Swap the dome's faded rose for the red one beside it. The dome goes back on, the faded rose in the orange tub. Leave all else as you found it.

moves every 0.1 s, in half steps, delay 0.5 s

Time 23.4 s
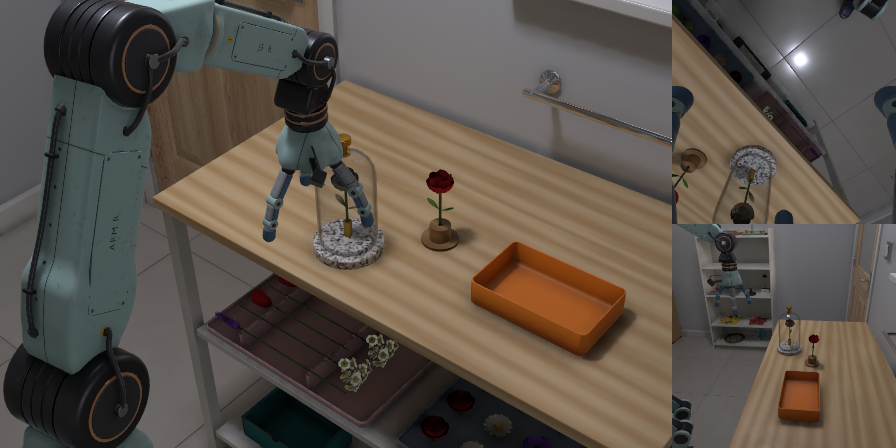C537 R486714541500600500406500533142t500418647i571541647m429541647e443615475

hold
B504498496
B513494487
B525489475
B536483463
B545478453
B551475447
B554473444
B554473443
B550475447
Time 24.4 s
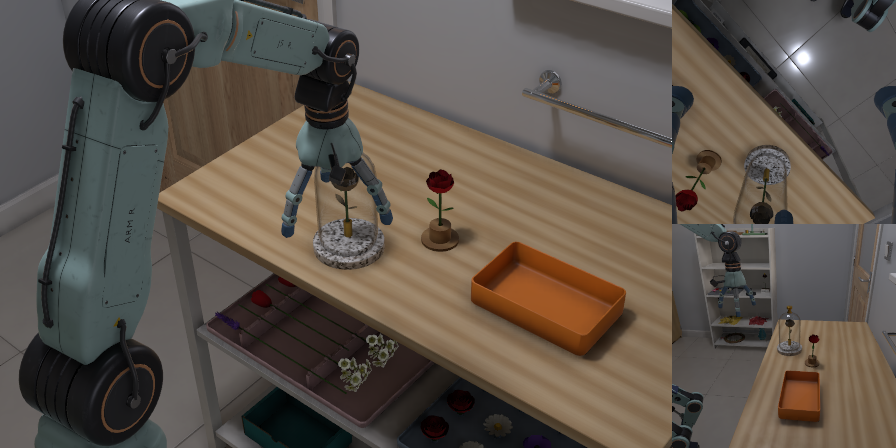C537 R500714544501600500408501539142t500418647i571541647m429541647e453615482

B546477452
B537482461
B526488472
B515493484
hold
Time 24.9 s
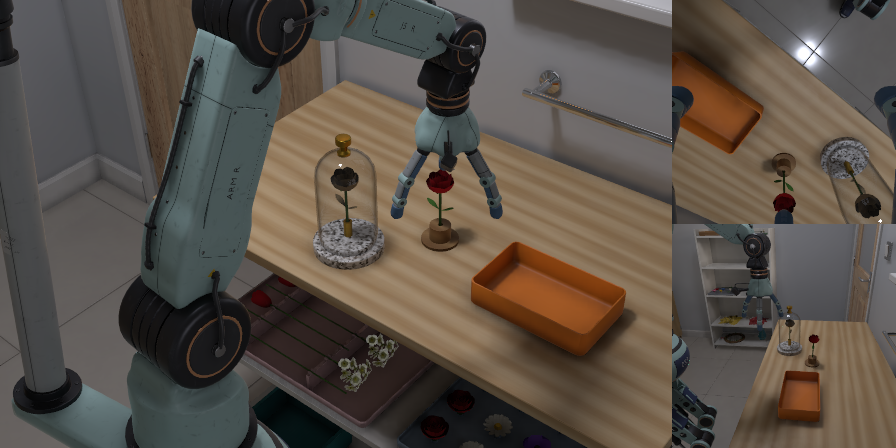C537 R543715548500600500418500558142t500418647i571541647m429541647e484615497

hold
hold
hold
hold
hold
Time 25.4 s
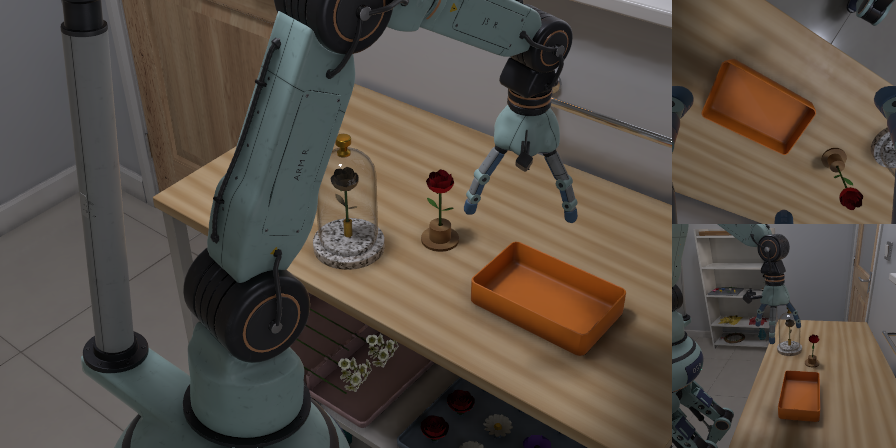C537 R563715547500600500424500565142t500418647i571541647m429541647e498615501

hold
R481498515
R464496532500498500500
R450494546501490501500
R440494556503478500500
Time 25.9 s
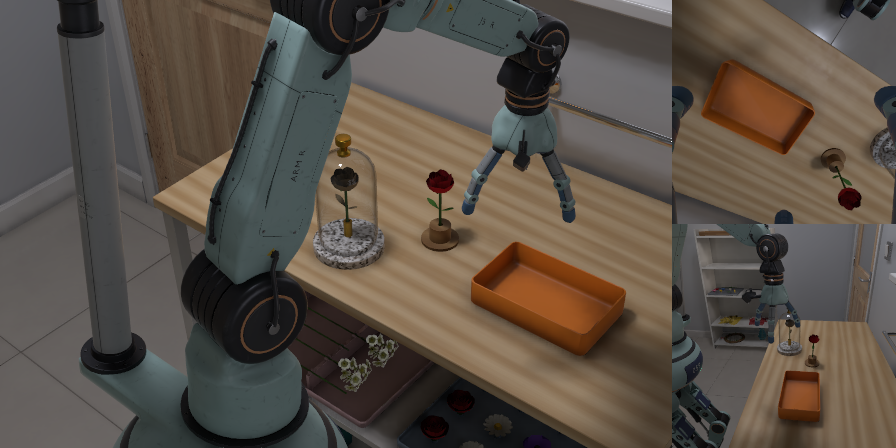C537 R562714546500600500424500565142t500418647i571541647m429541647e498615501

R443494550506470500500
R451496542504464501500
R459496538504462501500
R460496536507464501500
R459496535507464501500
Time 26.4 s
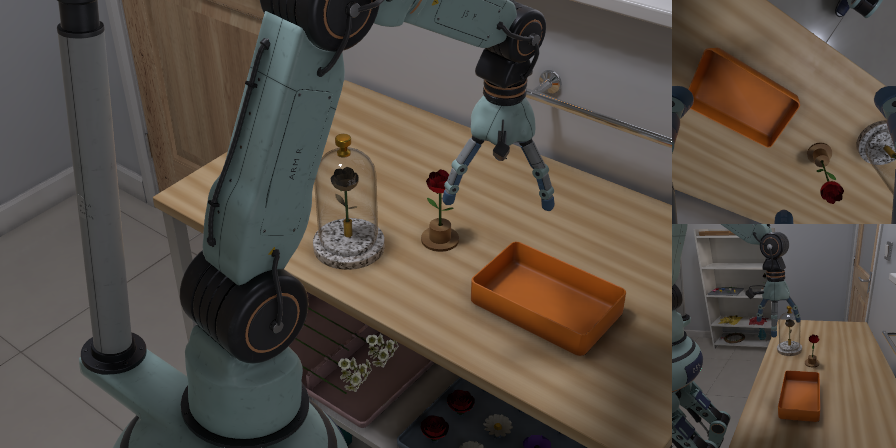C537 R551713556501600501419500558142t500418647i571541647m429541647e494614502

R460496536506462500500
R460498539506462500500
R460500536507464499500
R460500536507464499500
R459500535507464499500
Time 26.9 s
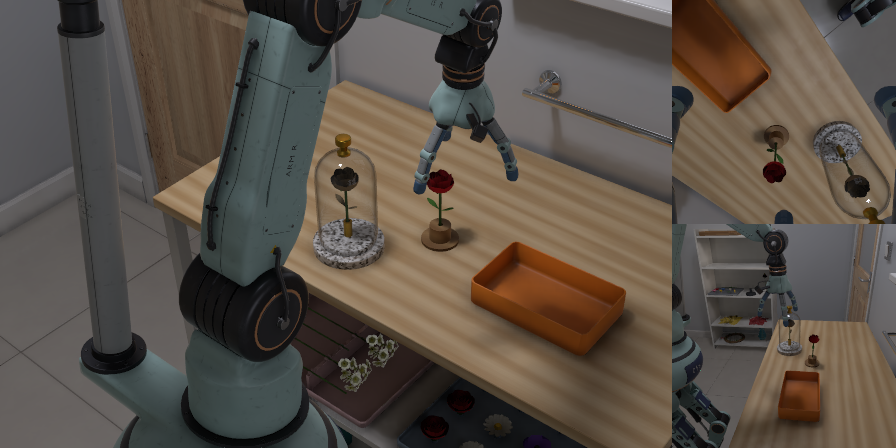C537 R539712566499600505404498527142t500418647i571541647m429541647e490613502

R460502536506464497500
R460502536506462497500
R460502536507462499500
R460502536507464499500
R460504536507464496500
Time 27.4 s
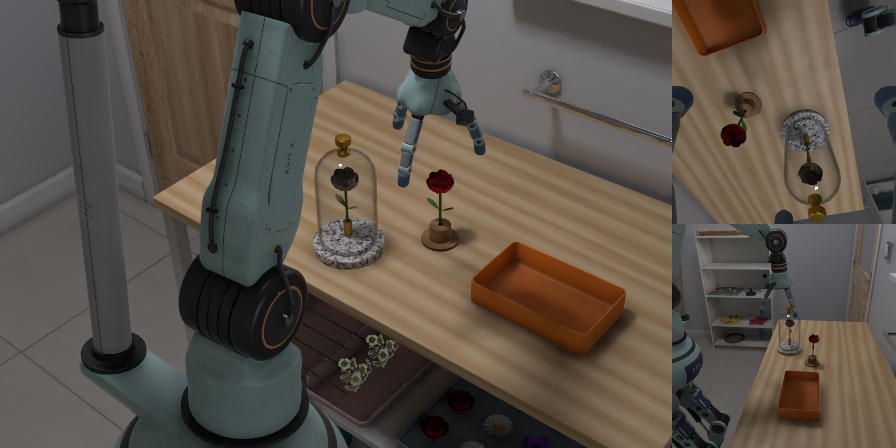C537 R527712577498599510400499490142t500418647i571541647m429541647e488613504

R459506538507464496500
R457506536507464496500
R456508538507464496500
R447514546506470497500
R443518553506476497500
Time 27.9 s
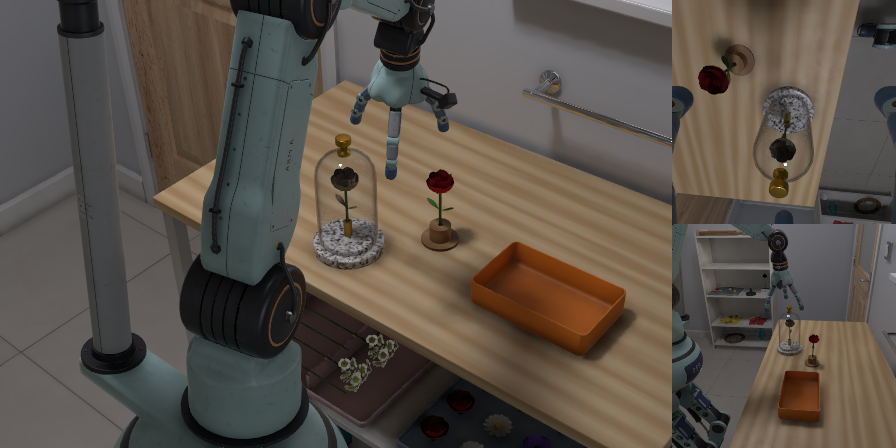C537 R516713587496599515410503456142t500418647i571541647m429541647e486614507

R450520546
R461516535
R480508517
R496502504
hold
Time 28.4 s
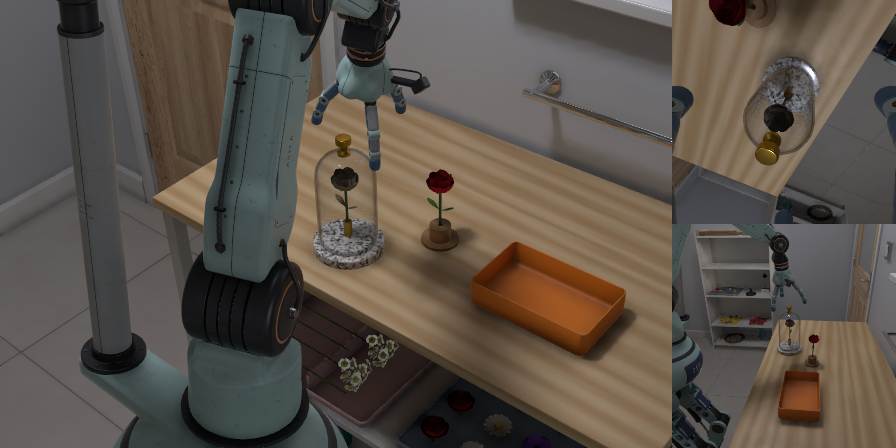C537 R502716599495598519428509431142t500418647i571541647m429541647e484616513

R500500500500498500500
hold
hold
R500522500t500505500i496498500m504498500
R499546501
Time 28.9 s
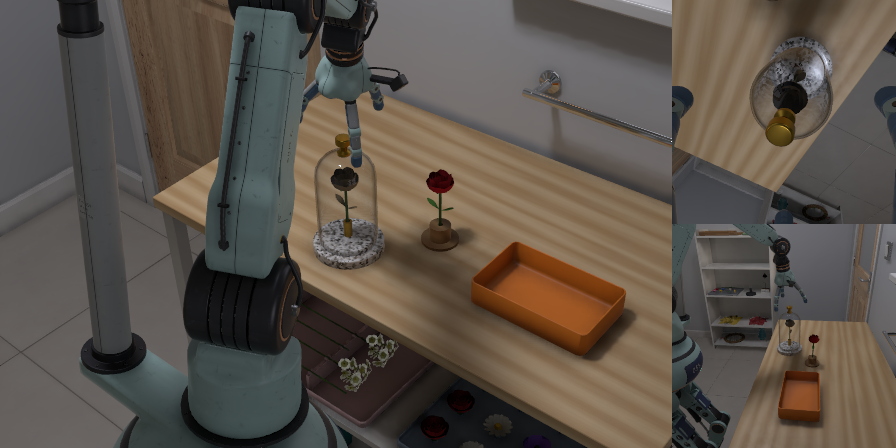C537 R497718604495598519429510431142t500418647i571541647m429541647e483617517

R499560504i496498500m504498500
R499566504t500503500i497498500m503498500
R499568504t500503500i496498500m504498500
R499566504t500503500
R500554503t500503500i497498500m503498500
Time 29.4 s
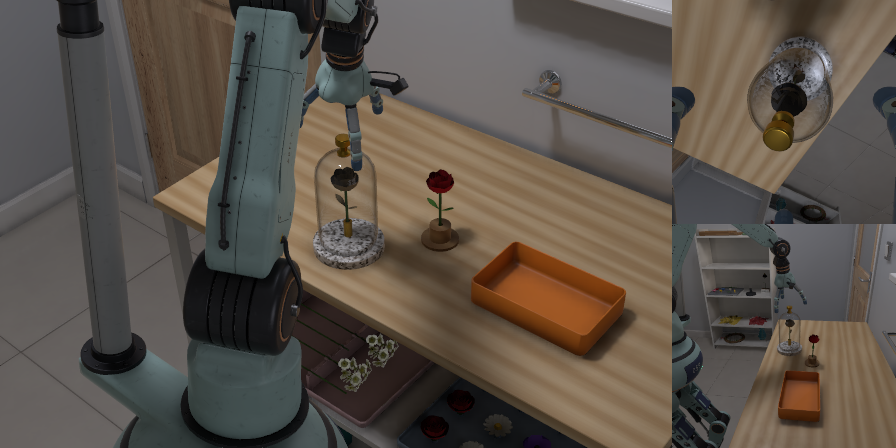C537 R497723604495598519429510430140t500422647i568539647m432539647e484619519

R500538503t500503500i497498500m503498500
R499526501t500503500i497498500m503498500
R499520501t500503500i497498500m503498500
R500512500t500503500i497498500m503498500
Rt500503500i497498500m503498500
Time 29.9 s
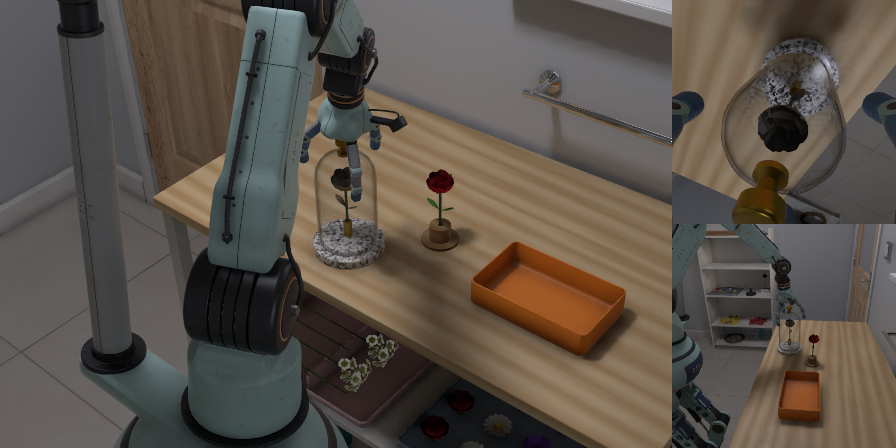C537 R496741605495598519429510430129t500427647i562536647m438536647e486624528

R500500500t500503500i497498500m503498500
Rt500503500i497498500m503498500
Rt500503500i497498500m503498500
Rt500501500i497498500m503498500
Rt500497500i497498500m503498500
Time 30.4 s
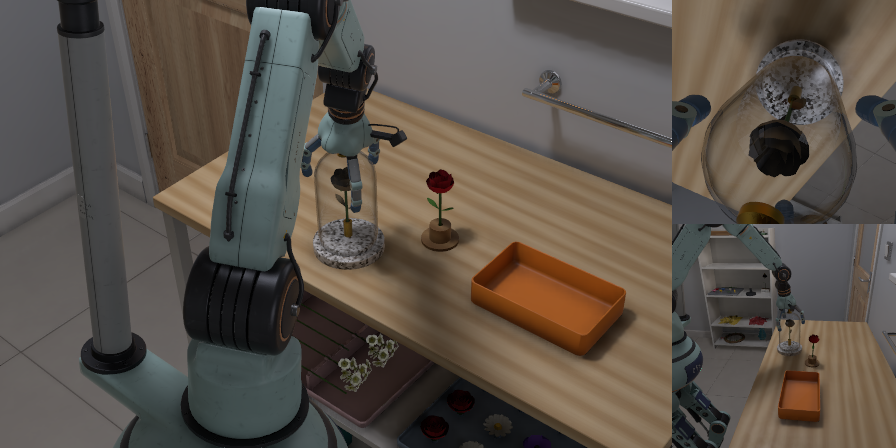C537 R496745605495598519429510430119t500432647i558533647m442533647e486626530

Ri496498500m504498500
Rm499501500
Ri496498500
Rt500504500i499500500m501499500
Rt500511500i491495500m511494500
Rt500520500i480488499m523487499
Rt500527499i468481495m534481496
Rt500527499i466481494m535480495
Rt500526498
hold
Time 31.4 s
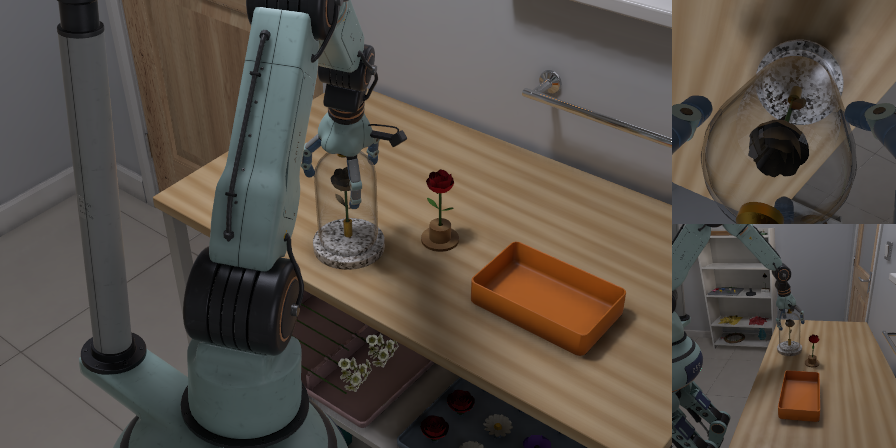C537 R496745605495598519429510430110t500434647i551530647m445531647e486626530

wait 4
R500488500
R500470500
R500442500
R500420500
R501400501
R501390501
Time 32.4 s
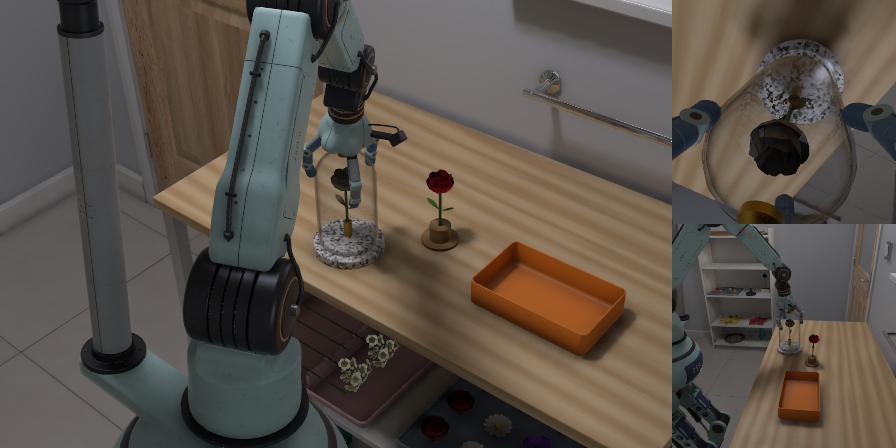C537 R496745605495598519429510430103t500439647i549529647m448530647e486626530

R500386503i468480493
R503392509
R511412528
R519440554500502500500
R527470580
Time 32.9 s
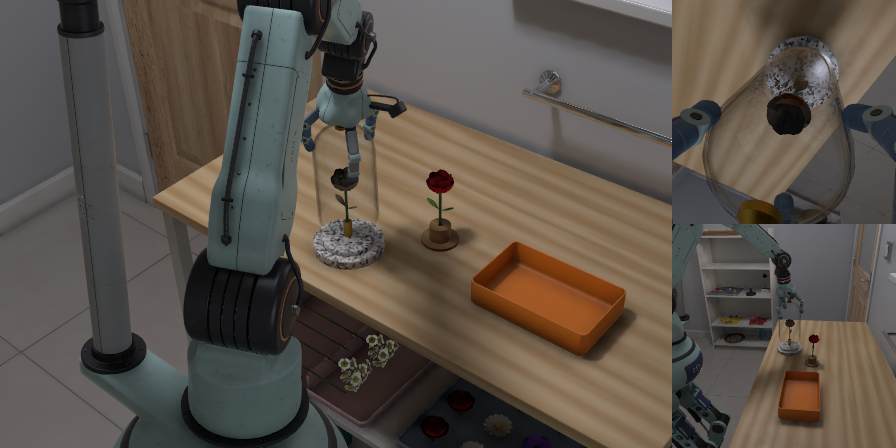C537 R496725606495598519429510430102t500439647i549529647m449529647e484619519

R534494595
R537518601
R534536595
R529560581503502500500
R523580567
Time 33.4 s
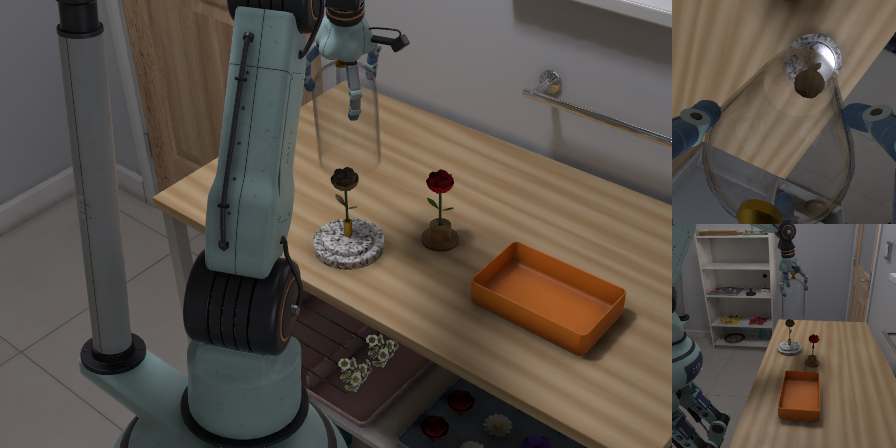C537 R499702614495598519429510431102t500439647i549529647m449529647e484621523

R519594548t500526498i468480493m532483494
R514602534501502499500
R510606524
R507598518
R505580514
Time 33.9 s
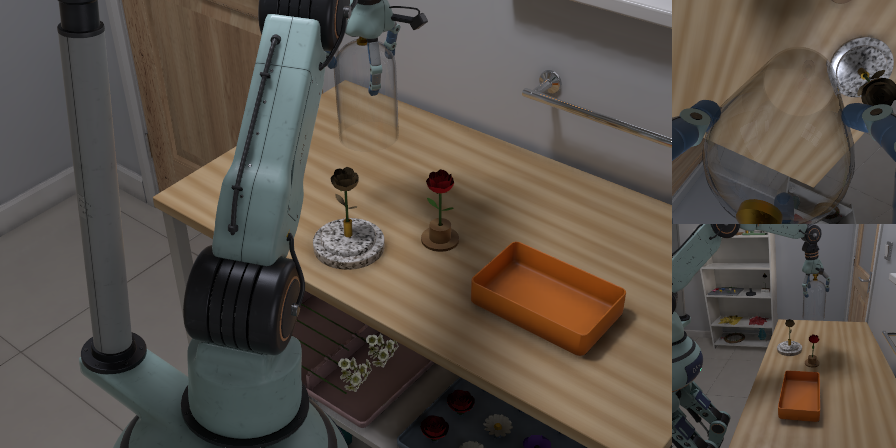C537 R507712639495598519428509431102t500439647i549529647m449529647e490642545

R504554510
R501526504
hold
hold
hold
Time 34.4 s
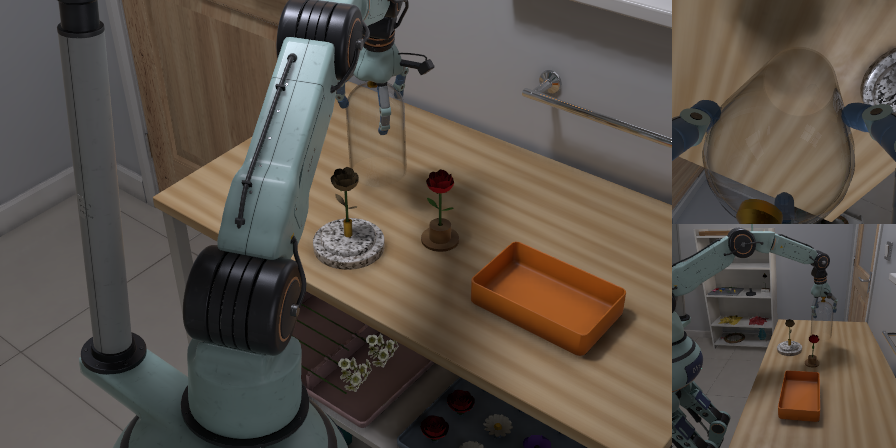C537 R511739647495598519428510432102t500439647i549529647m450529647e492657555

hold
hold
R503506497503500503500
R504514496504500504500
R504514496
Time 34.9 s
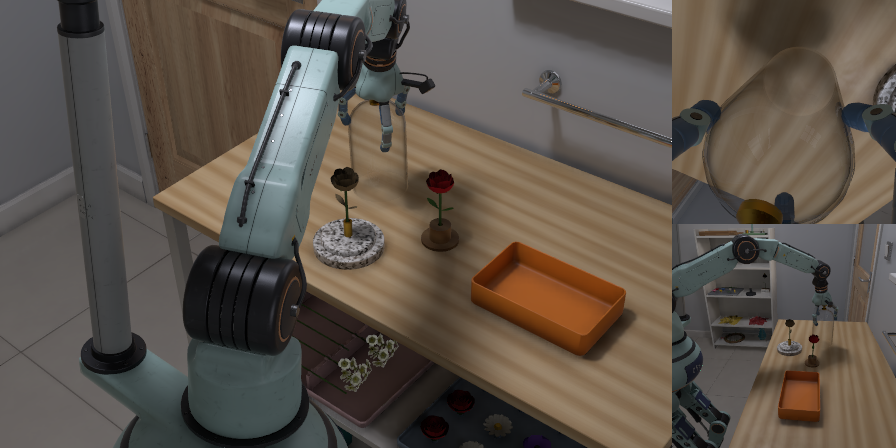C537 R511745648496598519428510432102t500439647i549529647m450529647e492659556

R503512497501500501500
R501510499
R501506499i468479493
hold
hold
R501502499t500513500i484489499m516491499
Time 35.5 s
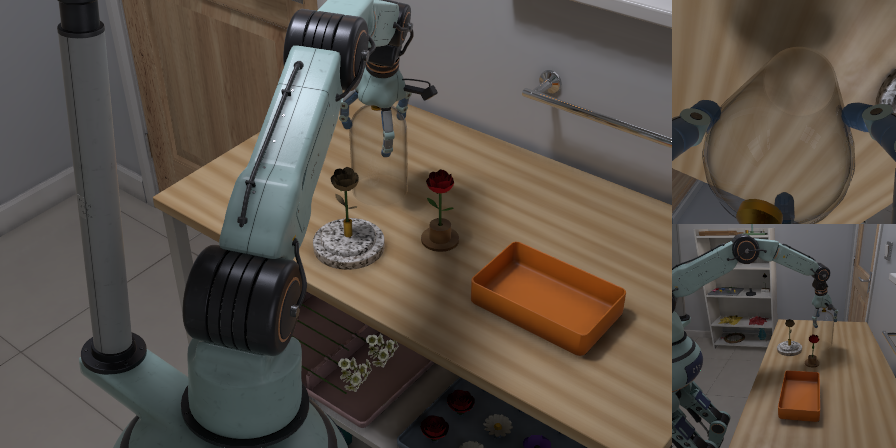C537 R512748648494598521427510432102t500439647i549529647m450529647e494659556

Rt500501500i499500500m500500501
R501500499t500498500i502501500m498501500
R501496499t500496500i504502500m497502500
R500480497t500490500i510505500m492505500
R500456497t500489500i512506500m489507500
R500426494t500494500i509505500m492505500
R500408489500502500500m497502499
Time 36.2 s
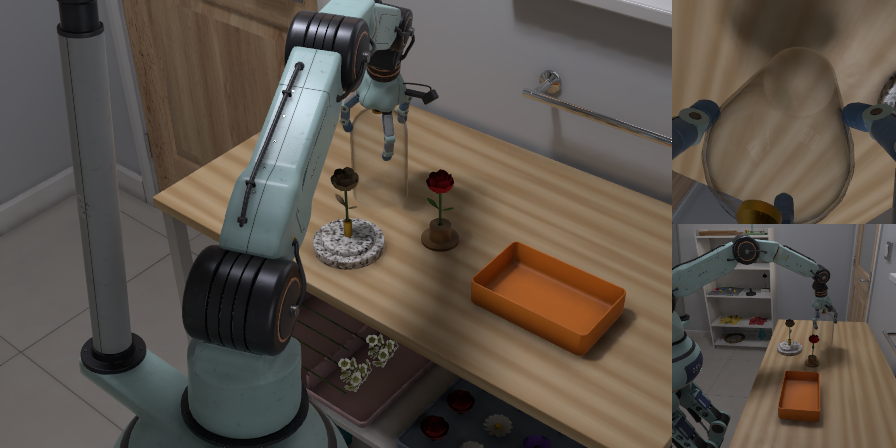C537 R512749647493597521427510432105t500437647i550529647m448530647e494659556

R495416472500504500500t500502499
R486436455500506500500t500501500
R477470433503510500500t500501500
R467496412503512500500
R460512402501512499500i500500499
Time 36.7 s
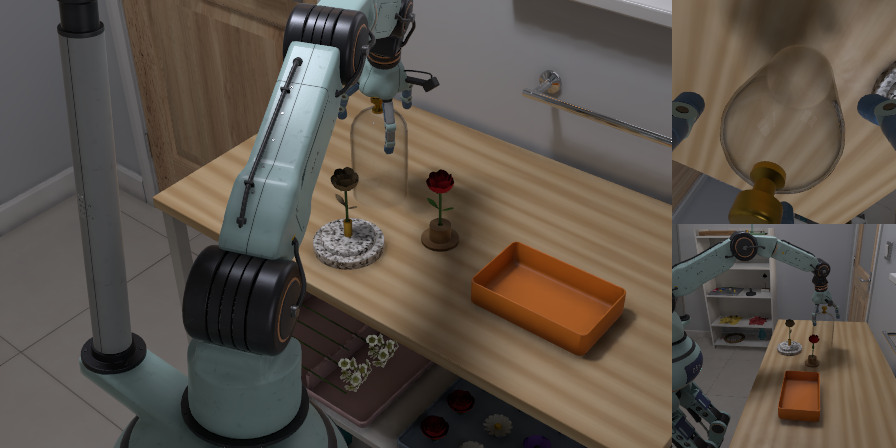C537 R512737646493597522427510432129t500426647i562535647m437536647e493652552

R459518401501514499500
R460520402503512500500
R464520409501510501500
R471518425500506500500
R479512450
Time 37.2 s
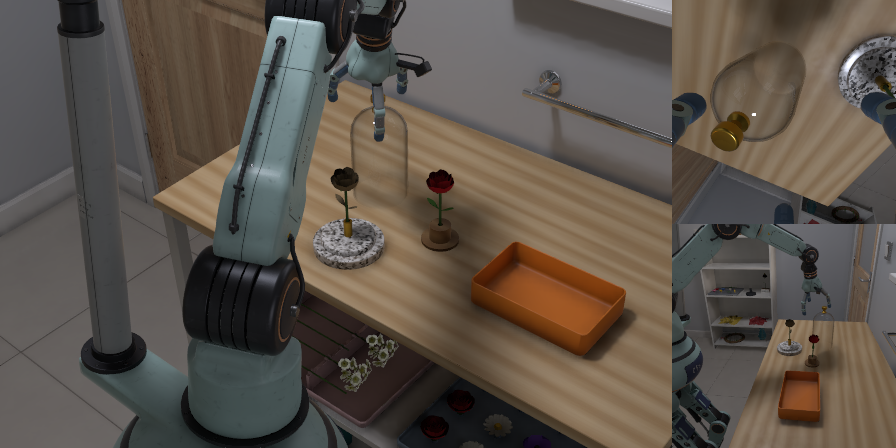C537 R506727629496597525422512439128t500428647i563536647m438536647e488630535

R490506476
hold
hold
R500500500
R499502499t500506500i494497500m505497500
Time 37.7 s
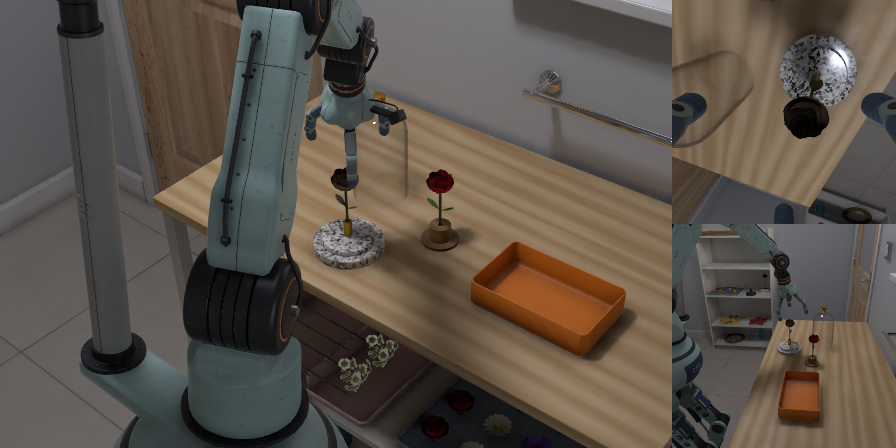C537 R498732607498596528417514447128t500428647i562536646m438536647e484620521

R497514503t500512500i489494500m511494500
R499528507i489494500m511494500
R500536508t500508500i489494500m511494500
R500538508t500504500i489494500m511494500
R499538507t500504500i489494500m511494500
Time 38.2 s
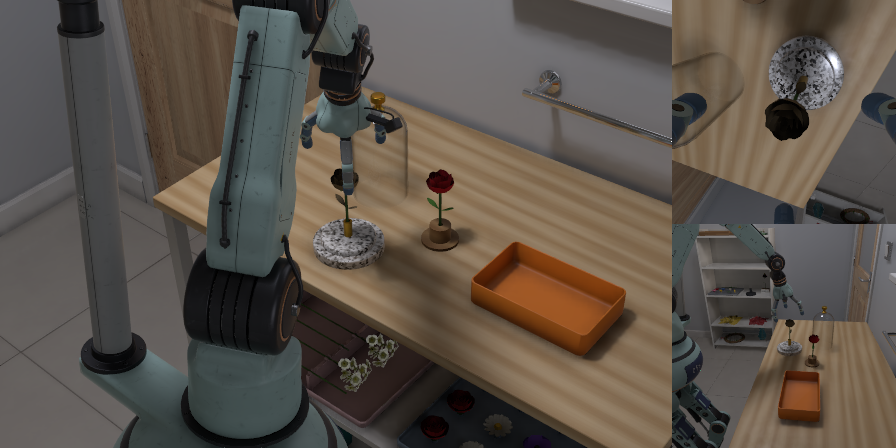C537 R497732603498596527417514446128t500428647i562536646m438536647e484619520

R499534507t500505500i489494500m510494500
R499526504t500508500i489494500m510494500
R500518503t500509500i490494500m510494500
R499510501t500509500i490494500m510494500
Rt500511500i490494500m510494500
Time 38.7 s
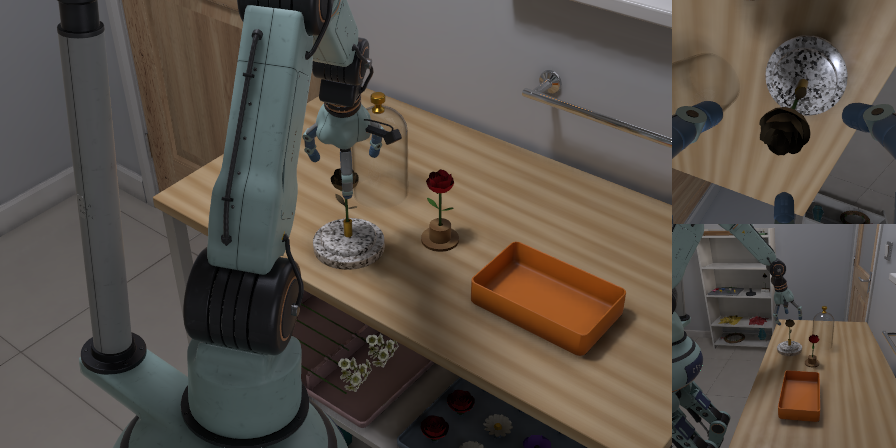C537 R496741605498596527417513446094t500441647i546527646m454527646e485623526

R500500500t500512500i490494500m510494500
Rt500512500i490494500m510494500
Rt500512500i491495500m510494500
Rt500513500i499499500m502499500
R500498500t500503499i497498498m504497498
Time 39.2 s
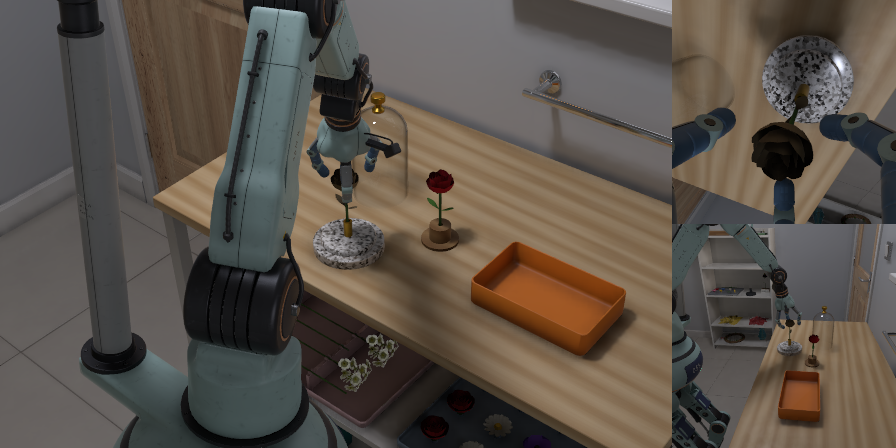C537 R496746606498596527417514446064t500453647i531518646m468518647e486625529

R500486500t500505497i492495495m509494495
R500466500t500504497i487492494m511492494
R501438499t500505498i490494496m509495496
R506420497499502501500t500507498i489495496m509496496
R521424490500510506500t500508498i488495496m510496496
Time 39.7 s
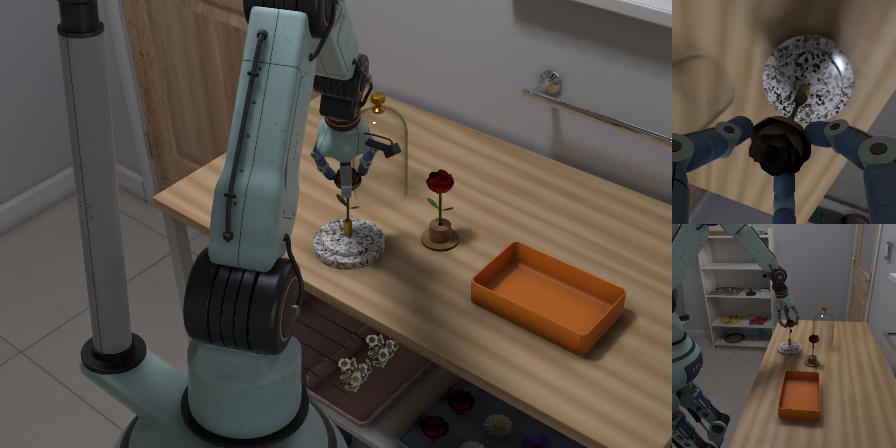C537 R496746606498596527417514446044t500467648i524515648m476515648e486625529

R537438481500518508500m511496496
R550460474501524513500t500508498
R553482471501528516500
R550492471500532517500
R544496476500532517500
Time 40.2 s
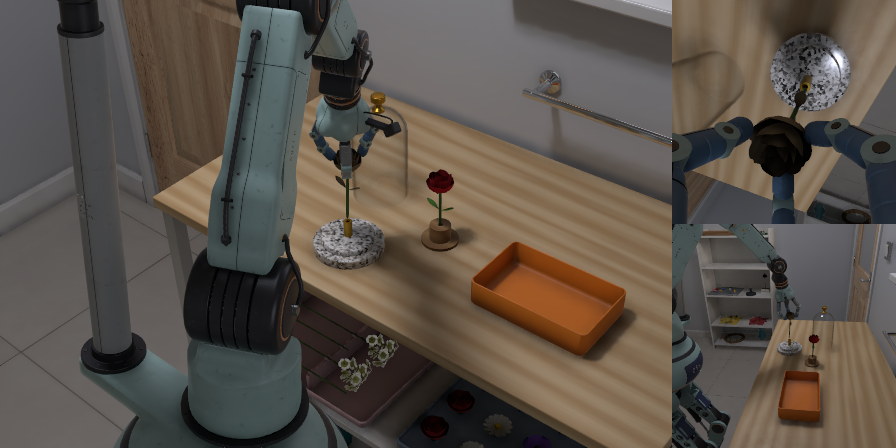C537 R497731606498596527416513448042t500465646i523513646m477513646e484619520

R543498478500532517500
R543498475498534518500
R543496475498532518500
R543496475498532518500
R544498476497532517500
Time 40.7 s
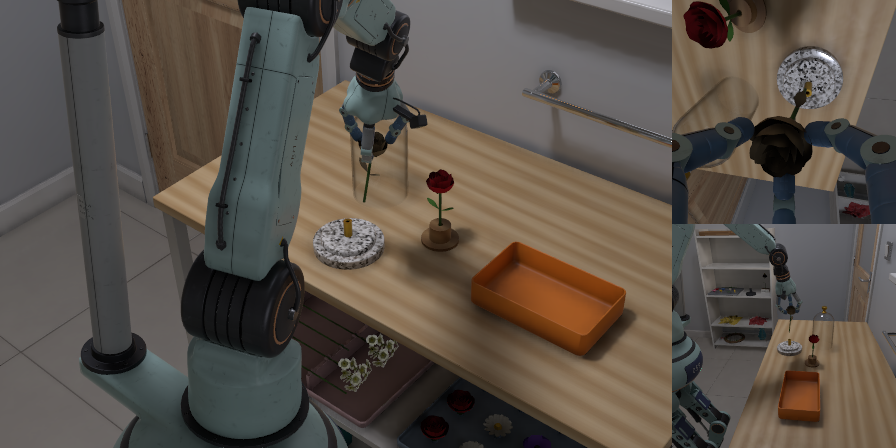C537 R510724599492595529404501471042t500466646i523513646m478513646e488617513

R543500478497532517500
R541502476497532520500
R541502476496530518500i487495495m511496496
R543502475496530518500
R541504476496530518500
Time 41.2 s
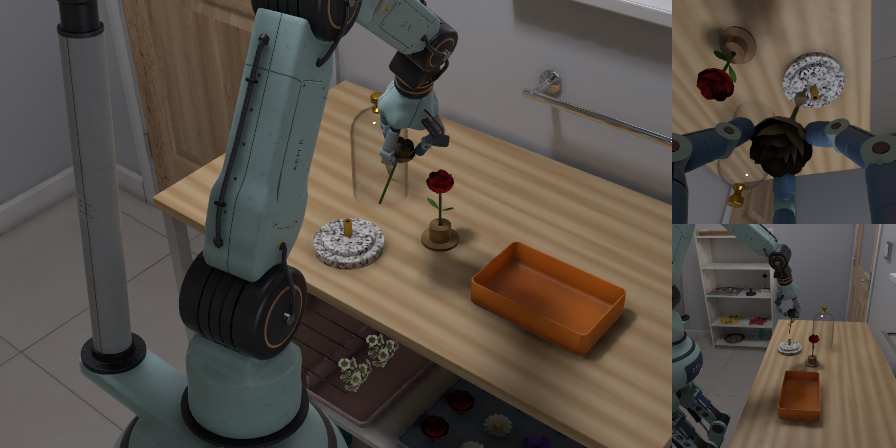C537 R521723592485594531401483502042t500466646i523513646m478513646e493617511

R543504478494532520500
R544506476494532520500
R543506475494530520500
R541508476494530520500
R541510476494530520500
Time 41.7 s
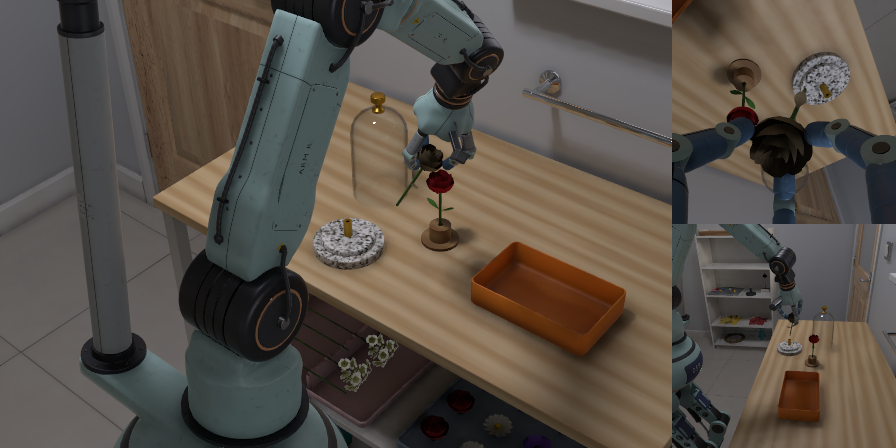C537 R533723586478592534411467531042t500466646i523513646m478513646e499619511

R541510476491530520500
R541512476491530520500
R541514476493530521500
R540514478493528521500
R540516478490528521500
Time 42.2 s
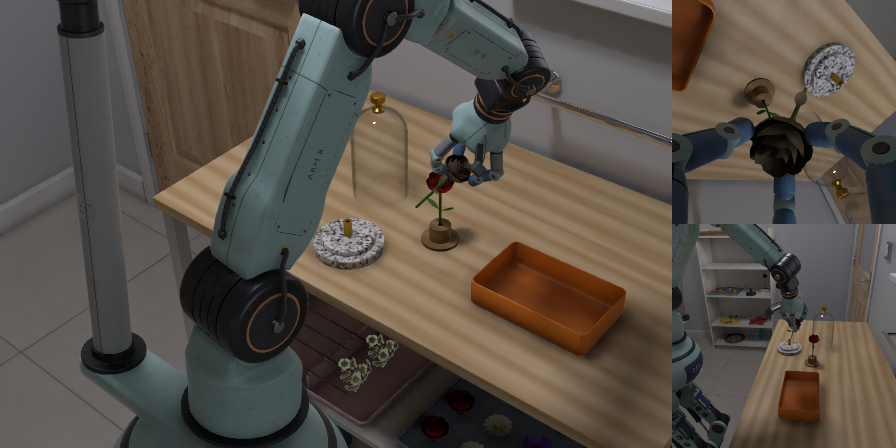C537 R545725580471589536432454557042t500466646i523513646m478513646e508623511

R538518479490528521500
R538520479490528521500
R540522478490528521500
R537522478490528521500
R536524479488528520500
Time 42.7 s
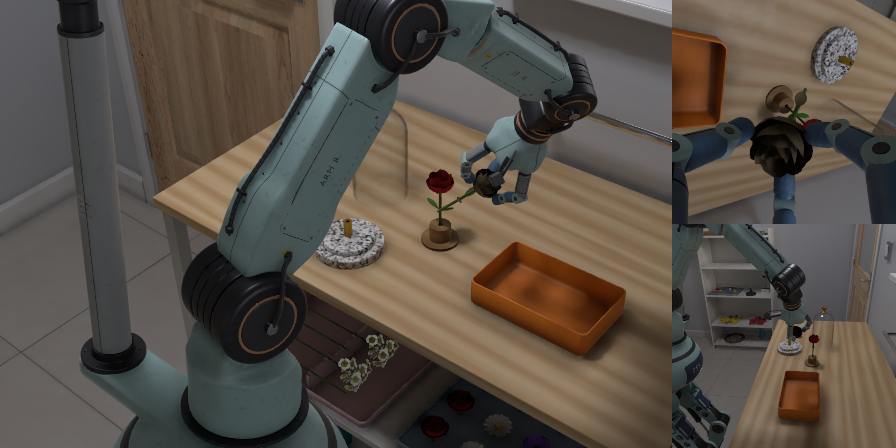C537 R556728573464585538460449576042t500466646i523513646m478513646e518629511

R536526479487528521500
R537530478488526522500
R543538475488526522500
R550548474488524520500
R553556471491520514500i486495495m511496496
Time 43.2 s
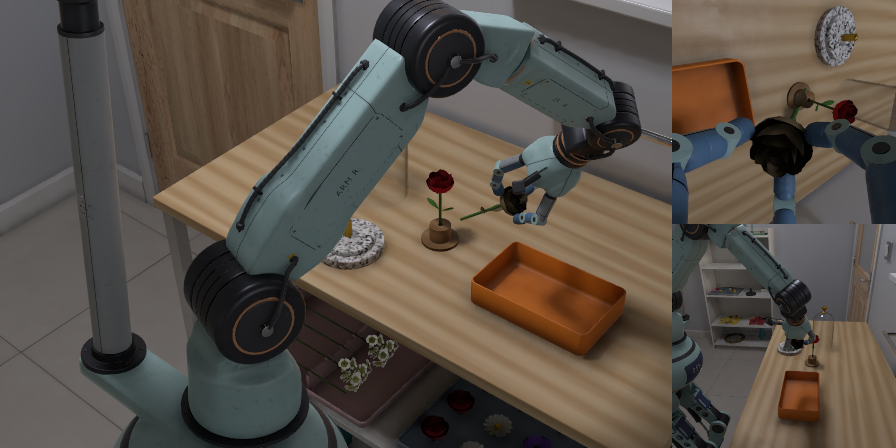C537 R566734568457581540493453588042t500466646i523513646m478513646e528638510

R543550475496510507500
R528538483497504503500
R514522492
hold
hold
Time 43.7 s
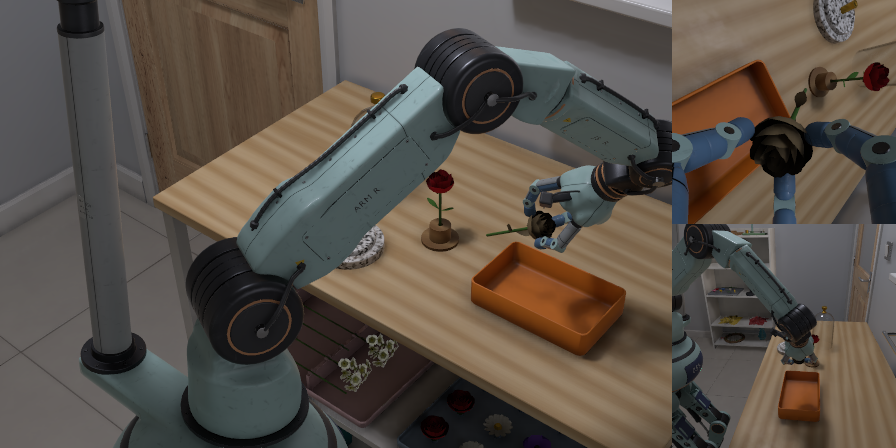C537 R578744561451577541523465591042t500466646i523513646m478513646e541652509

hold
hold
R497520500t500506498i489495496m511497497
R493540499t500505498i490495496m509498497
R494552500i490496497
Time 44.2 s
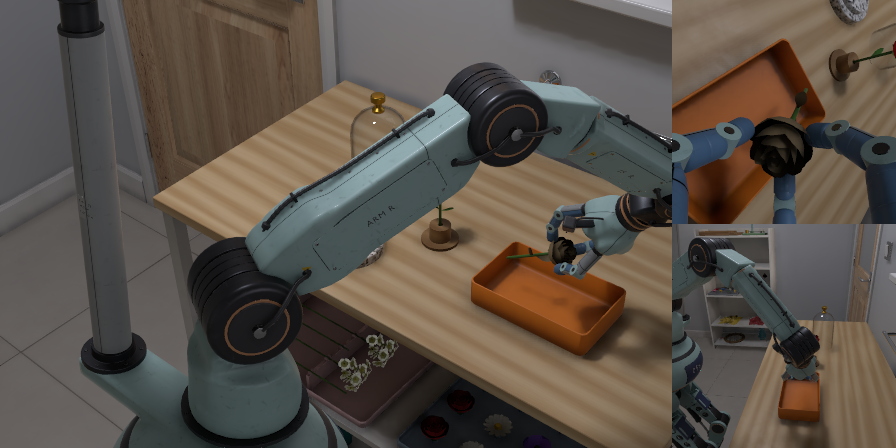C537 R584751558451576542527468591042t500466646i522514646m478513646e545658508

R497556500t500504499i491496497m508497497
R500548497i491497497
R503534497t500503500m507497498
R506526494
R507524493
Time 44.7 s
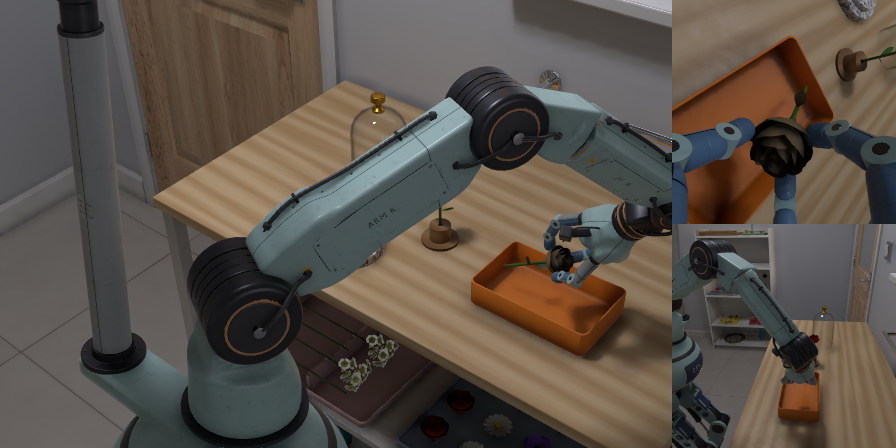C537 R583758558451577542527468591042t500466646i523514646m478514646e546661509

R507524493i490496497
R507524493
R507524493i494496498m505497498
R507522493
R506512497t500505498i496495498
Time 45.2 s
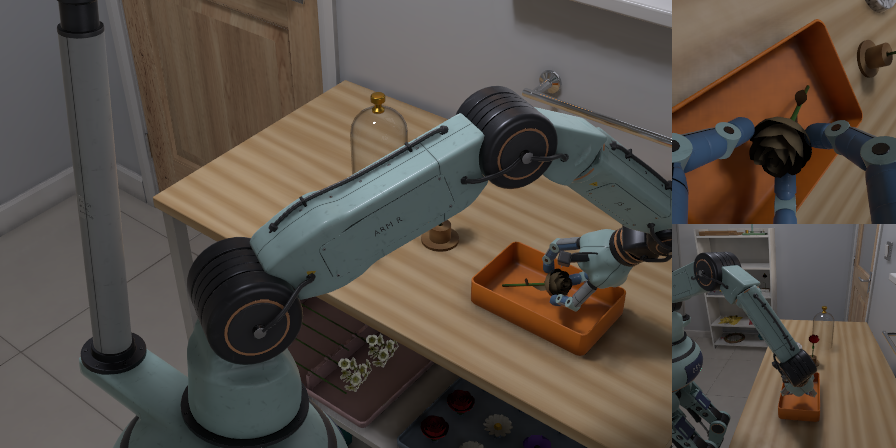C537 R584768557451577542527468591042t500465647i521514646m478514646e549668509

hold
hold
hold
Rt500504499i498497499m504498499
R501496499t500501500i499499500m501499500
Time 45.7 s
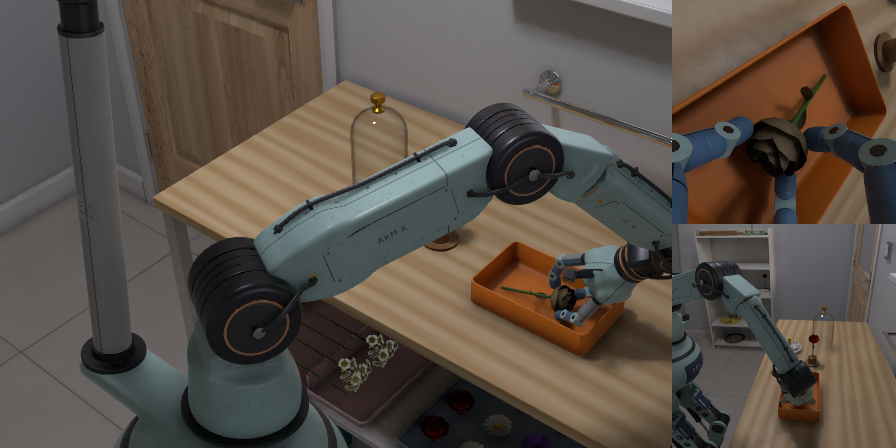C537 R586774555451576542527468591041t500465647i519514645m478514646e551673509

R506486494t500499500i501501500m499501500
R510472490t500497500i503502500m497502500
R519450485t500495500i504502500m496503500
R524430482501498499500t500488500i517508501m485508500
R510428493503494494500t500491500
R494436511503490489500t500497500m489505500
R476456529503484483500t500502500i506502500
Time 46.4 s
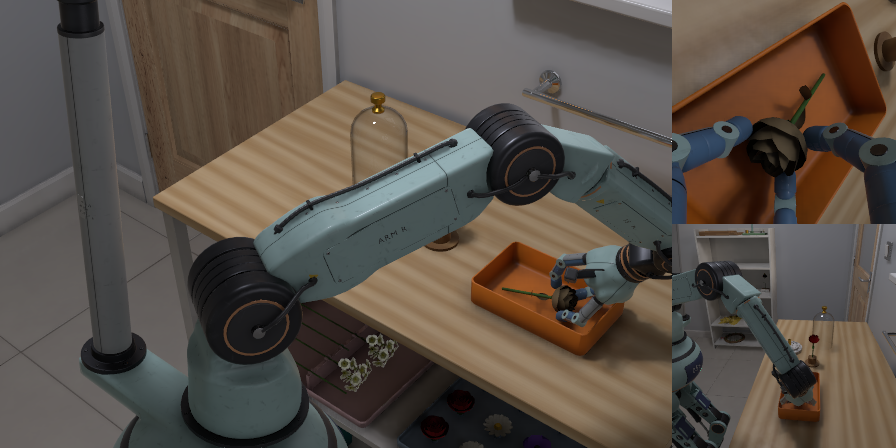C537 R587772555451577542527468591043t500463647i520514646m477514647e551671508

R464470543503478477500t500503500
R460480548503474475500
R458484546505472473500
R458486546505472473500
R457486548503472475500
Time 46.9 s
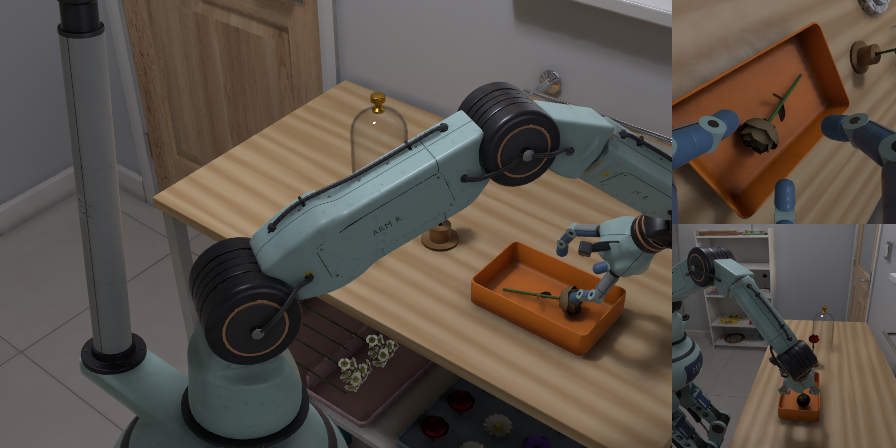C537 R589755554454579541519464591072t500454647i536522646m463522647e546659507

R458486546502472476500
R460486545500472477500
R458486546499472476500
R457486548499470476500
R458486546500470477500
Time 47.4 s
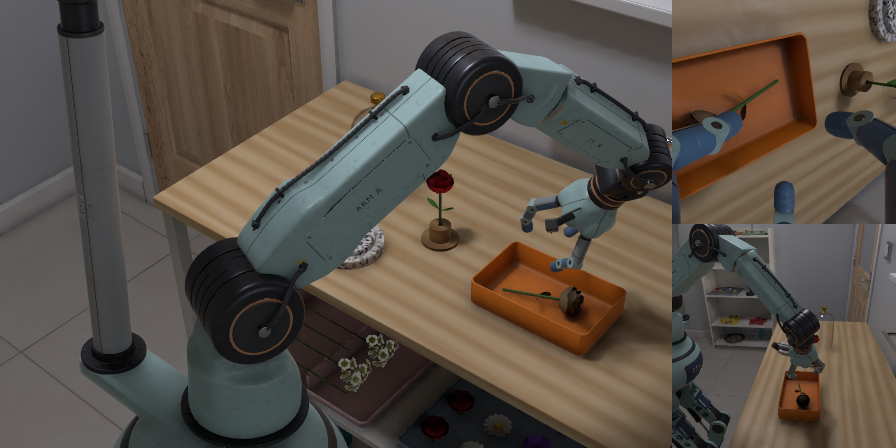C537 R577750566465587534487459590072t500456647i538522646m462522647e534646515

R460486545499470479500
R458486546497470477500
R457486548496470479500
R458486546495470480500
R458488546495468480500
